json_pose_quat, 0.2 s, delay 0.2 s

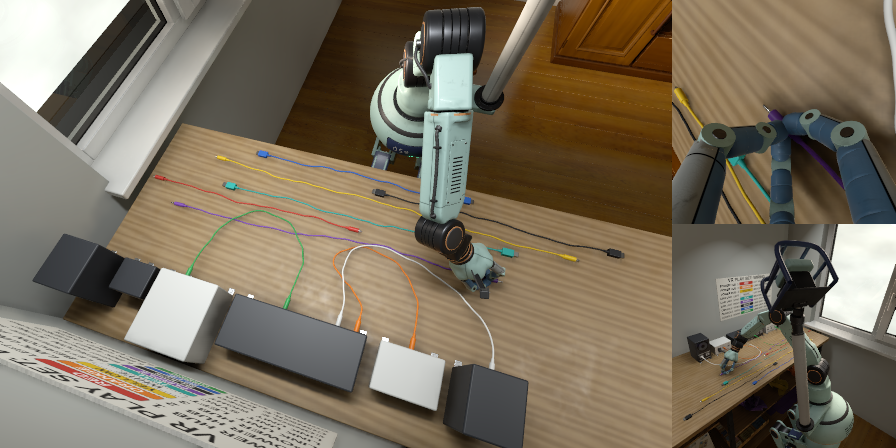R 474 285 800, -4 63 -77, 3 -77 -63, 0, tips 0 -4 141, 9 2 144, -9 2 144. Base. Camera 795 49 1649, -38 -18 -91, -31 95 -6
{"arm": {"position": [0.474, 0.285, 0.800], "rotation": [0.335, -0.942, -0.021, 0.012], "gripper": 0.000, "thumb": [0.000, -0.004, 0.141], "index": [0.009, 0.002, 0.144], "middle": [-0.009, 0.002, 0.144]}, "base": [0.000, 0.000, 0.000]}

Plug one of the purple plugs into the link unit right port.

{"arm": {"position": [0.474, 0.285, 0.812], "gripper": 0.024, "thumb": [0.000, 0.012, 0.129], "index": [-0.021, -0.012, 0.118], "middle": [0.021, -0.012, 0.118]}}
